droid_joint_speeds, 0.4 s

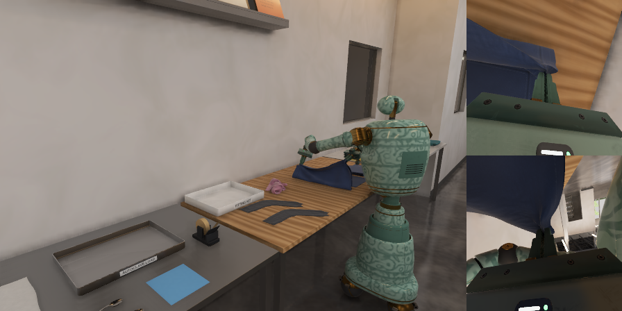R joints 52 6 -73 105 112 -57 -33, 232 202 205, -51 82 -25, -85 -53 -1, 4. L joints 70 38 -61 70 102 -140 23, 552 396 107, -12 40 -91, 81 57 14, 3. Torso joints 323. Base. Camera -1581 1438 706, 95 -21 -22, -22 -98 -1

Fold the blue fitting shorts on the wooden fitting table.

[-0.13, 0.21, 0.07, -0.04, 0.21, -0.13, -0.31, 0.98, 0.01, -0.16, 0.00, -0.20, -0.15, 0.10, -0.09, 0.98, 0.000, 0.000, 0.000, 0.000]
